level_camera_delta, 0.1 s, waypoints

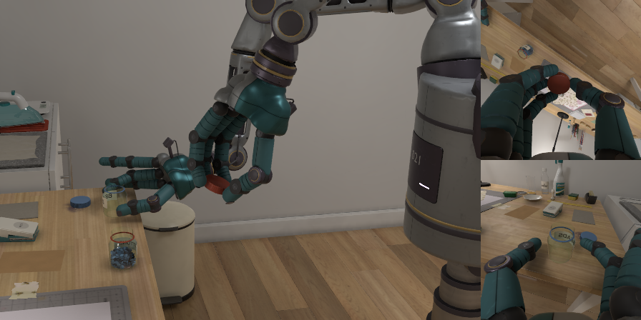R -316 752 1739, -88 24 -41, -44 -9 89, 95, tips 0 -63 232, 37 163 208, 0 60 234, -37 163 208. L -26 512 1283, -38 93 2, 66 28 -70, 48, tips 0 34 232, 37 -18 230, 0 -42 235, -37 -19 231. Camera 796, 1 34 94, 100 -2 0

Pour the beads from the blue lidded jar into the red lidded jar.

R510495505500500500501t500500500i500501499m500500500r500501498 L500500500500501500486t500480493i500500500m500533489r500501499
